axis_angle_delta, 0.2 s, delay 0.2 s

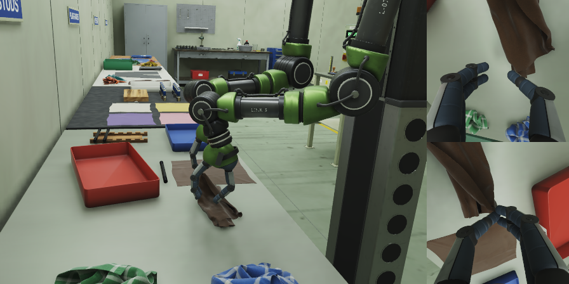R 405 -130 907, 26 -3 -97, 96 -10 26, 0, tips 0 -5 146, 12 5 147, -12 5 147. L 416 47 898, 25 -5 -97, -91 32 -25, 32, tips 0 26 146, 12 -24 147, -12 -24 147. Base. Camera 609 937 1316, -21 -93 -29, -98 21 4

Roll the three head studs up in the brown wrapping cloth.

right position: 0.0 0.0 0.0; gripper: 0.1; thumb: 0.0 2.6 -1.5; index: 0.0 -2.0 -1.1; middle: 0.0 -1.9 -1.0
left position: -2.3 -1.2 -1.0; rotation: 0.13 0.06 -0.99 18.0; gripper: 3.4; thumb: 0.0 0.1 0.0; index: 0.0 -0.1 0.0; middle: 0.0 -0.1 0.0
base: 0.0 0.0 0.0
